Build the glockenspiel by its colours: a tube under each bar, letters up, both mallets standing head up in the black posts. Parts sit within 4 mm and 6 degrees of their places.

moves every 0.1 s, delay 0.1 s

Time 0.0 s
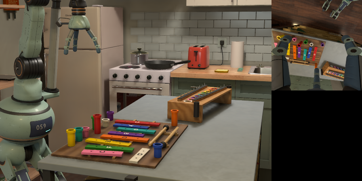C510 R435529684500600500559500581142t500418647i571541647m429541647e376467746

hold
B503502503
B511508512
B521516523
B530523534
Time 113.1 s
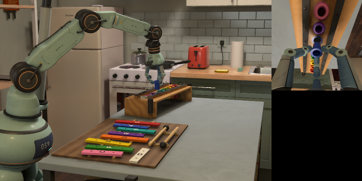C510 R522575757508599510439497579028t500476646i519510646m482510646e442498710

R500510498
R500510500
R500511500
R500510500
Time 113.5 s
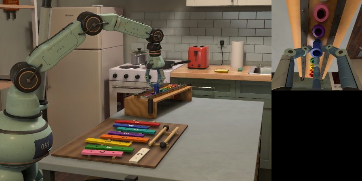C510 R522580756506600508439497579028t500476646i519510646m482510646e444501711

R500507500
R500504499
R500502499
hold
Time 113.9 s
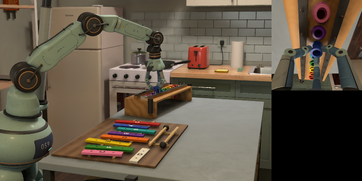C510 R522582756506600508439497579028t500476646i519510646m482510646e444501711

hold
Rt501507497i488494494m508496497
hold
hold
R500504500
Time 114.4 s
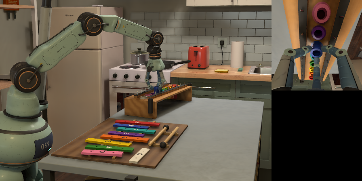C510 R522582756506600508439497579028t500476646i519511646m481510646e444501711

R500508500
R500509500
R500508500
R500505500
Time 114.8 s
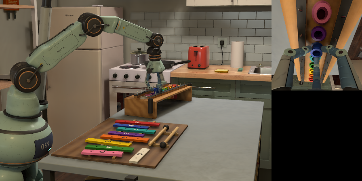C510 R522585756506600508439497579028t500476646i518511646m481510646e445502711

R500502500
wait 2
Rt500503499i494497498m505498498
Rt500499500i499500500m501500500
Rt500498500i502501500m498501500
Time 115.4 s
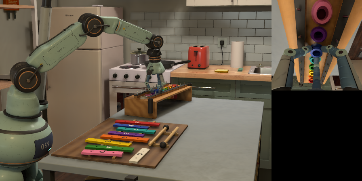C510 R522586756506600508439497579029t500476646i519511646m481510646e445502711

Rt500498500m498501500
hold
hold
R500495500t500501500i502501500m498502500
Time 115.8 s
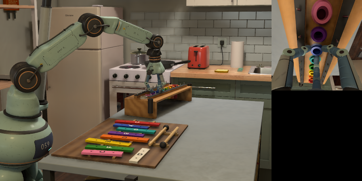C510 R522586756506600508439497579033t500474646i520512646m479511646e445502711

R500486500t500500501m498502500
R500479500i502501501
R500477500t500499500i502501501
R499483500t500499500
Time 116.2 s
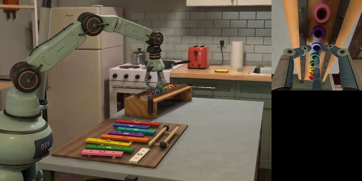C510 R522580756506600508439498579036t500474647i522513646m477513647e444500711

R500493500
hold
hold
hold
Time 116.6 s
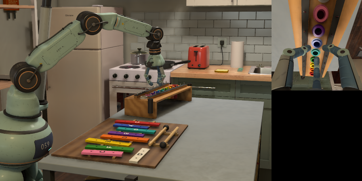C510 R522577756506600508439497579037t500473647i523513647m477513647e443500711

Rt500497501i503502501m497502501
Rt500484504i514508504m486508504
Rt500467504i531518504m469518504
Rt500457501i541524500m459524500
Rt500462497i536521496m464521496
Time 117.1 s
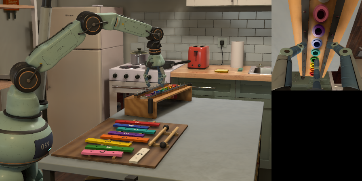C510 R522577756506600508439497579097t500444651i549528652m451528652e443500711

Rt500476496
Rt500486497
Rt500493498
Rt500497499
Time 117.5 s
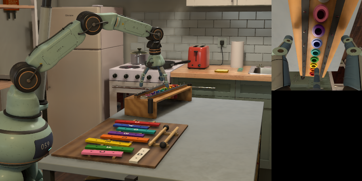C510 R522577756506600508439497579142t500417647i570541647m430541647e443500711

Rt500502500i499500500m501500500
R498497494500502501500t500504500i497498501m503498501
R495493484500505501500t500507502i492495503m508495503
R492492469500509500500t500504500i496498500m504498500
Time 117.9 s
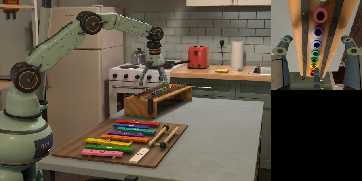C510 R521575753505600508442497581141t500421647i568539648m432539647e442498709

R488495455499513501500t500505499i497498499m504498499
R485499447499515501500t500509499i494497498m506497498
R484502446499516501500t500501500i498499500m502499500
R485503447499516502500t500502500i498498500m503498500
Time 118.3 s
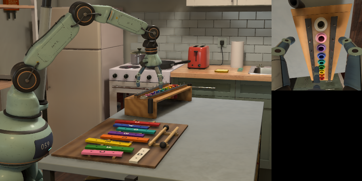C510 R515575732506600506460497592126t500429647i561535647m439535647e435487697

R485504446499515502500t500508500i496497500m505497500
R485506447499515502500i491495499m509495499
R485506447499515501500t500509499i491495499m509495499
R486506447499515501500t500507499i491495499m508495499
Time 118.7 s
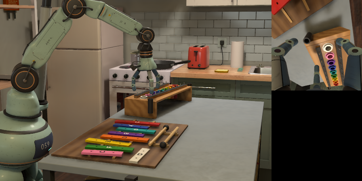C510 R508577709505600504482497598109t500437647i554531647m446531647e428480687

R485507446500516502500i495497500m504497500
R485507447500516502500t500505500i495497500m505497500
R485507446499515502500t500506500i495497500m505497500
R485507447499515501500t500508500m505497500
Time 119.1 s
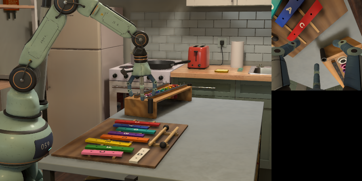C510 R501580685504600503506496600096t500443646i548528646m452527646e423477679

R485508447499515501500t500508500i495497500m505497500
R485508447500515502500t500508500i495497500m505497500
R485509447500515502500t500507500i495497500m505497500
R485509447499516501500t500504500i495497500m505497500
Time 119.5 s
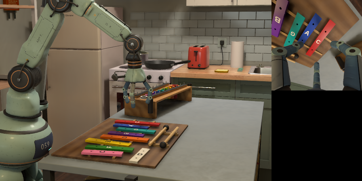C510 R493585659502600503532496595079t500454646i542524646m458524646e420476672

R486508447499516501500t500504498i496498500m505498500
R485509447500515501500t500505497i496498499m504498499
R485510446500515502500t500505496i496498497m504498497
R484509446500515502500t500504495i494497494m505497494
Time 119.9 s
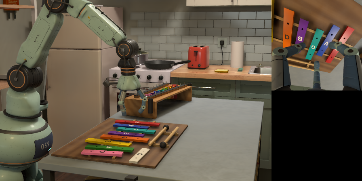C510 R487588639502600503550496586069t500459644i538522645m463522645e420477665

R485509447500516501500t500502500i495497499m504497499
R485509447500516501500t500506498i492495498m508495498
R485509446500515501500t500502497i499499498m501499498
R485509447500515501500t500502498i498499498m503499498
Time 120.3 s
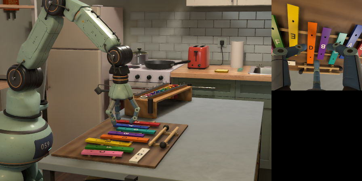C510 R480592616501600504569496572055t500464641i530517642m470517642e422481655

R485510448500515501500t500498499i500500495m500500495
R484510447500515501500t500501498i501501499m498501499
R485510447500515501500t500502500i499499499m501499499
R485510447500516501500t500500499i500500498m500500498
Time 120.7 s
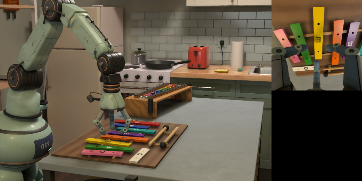C510 R474596593500600505584497554056t500464638i531518639m469518639e423487642

R485510448500516501500t500501499i500500499m501500499
R486509455500513500500t500502499i496498498m504498498
R490507466500510500500t500501498i501501500m499501500
R494504480499506500500t500501500i498499499m502499499
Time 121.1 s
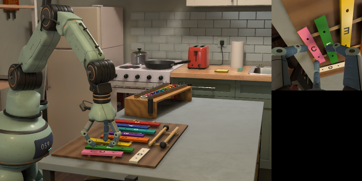C510 R468600574501600506593497536051t500466638i529517638m471517637e423495631

R498502492t500499499i501501499m498501499
Rt500501500i499499499m501499499
R500500501500500500500t500504498i495497498m504497498
Rt500500499i501500499m499500499
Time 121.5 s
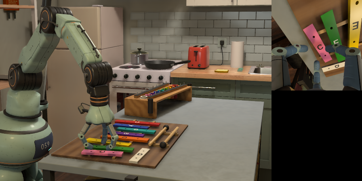C510 R467600572501600506594497534050t500467637i528516636m472516636e422496630

Rm498501500
hold
hold
R501506501i501501500
